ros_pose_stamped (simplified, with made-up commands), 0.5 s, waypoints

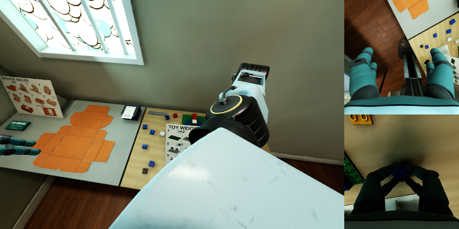R 66 -611 802, 0 0 -100, -95 -31 0, 8, tips 19 -11 131, 19 13 131, -19 14 131, -19 -13 131. L 458 152 1266, 0 0 -100, 0 -100 0, 112, tips 19 66 131, 19 -66 131, -19 -66 131, -19 66 131. Base. Head -52 54. Camera 98 -59 1564, 36 -46 -81, -79 -62 0
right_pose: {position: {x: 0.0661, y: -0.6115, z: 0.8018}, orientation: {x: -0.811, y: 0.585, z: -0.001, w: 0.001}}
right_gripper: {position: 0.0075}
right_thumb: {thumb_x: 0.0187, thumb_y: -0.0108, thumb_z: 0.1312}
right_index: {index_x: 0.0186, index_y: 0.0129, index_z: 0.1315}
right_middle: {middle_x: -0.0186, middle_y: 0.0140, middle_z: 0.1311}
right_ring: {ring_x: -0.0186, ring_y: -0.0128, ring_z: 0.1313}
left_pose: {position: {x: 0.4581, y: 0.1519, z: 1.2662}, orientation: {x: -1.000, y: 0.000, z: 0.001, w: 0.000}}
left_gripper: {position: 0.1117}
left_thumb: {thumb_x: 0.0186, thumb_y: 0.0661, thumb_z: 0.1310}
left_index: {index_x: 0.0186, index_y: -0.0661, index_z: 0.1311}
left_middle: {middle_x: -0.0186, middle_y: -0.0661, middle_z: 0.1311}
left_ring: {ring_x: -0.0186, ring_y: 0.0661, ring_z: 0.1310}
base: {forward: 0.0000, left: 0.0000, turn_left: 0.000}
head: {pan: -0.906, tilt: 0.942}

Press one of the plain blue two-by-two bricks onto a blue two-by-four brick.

right_pose: {position: {x: 0.0661, y: -0.6116, z: 0.8063}, orientation: {x: -0.811, y: 0.585, z: -0.001, w: 0.001}}
right_gripper: {position: 0.0000}
right_thumb: {thumb_x: 0.0184, thumb_y: 0.0043, thumb_z: 0.1235}
right_index: {index_x: 0.0186, index_y: -0.0109, index_z: 0.1189}
right_middle: {middle_x: -0.0186, middle_y: -0.0107, middle_z: 0.1182}
right_ring: {ring_x: -0.0186, ring_y: 0.0107, ring_z: 0.1183}
left_pose: {position: {x: 0.4579, y: 0.1518, z: 1.2663}, orientation: {x: -1.000, y: 0.000, z: 0.001, w: 0.000}}
head: {pan: -0.904, tilt: 0.941}
